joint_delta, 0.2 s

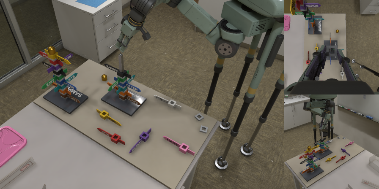R joints 55 121 -72 90 97 -111 97, 742 -96 1128, 22 -37 -90, -86 -50 0, 33. Torso joints 620. Base. Camera 1079 808 1802, -30 -63 -72, -91 42 0

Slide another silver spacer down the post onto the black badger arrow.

R491491488501485511503491 B500500500
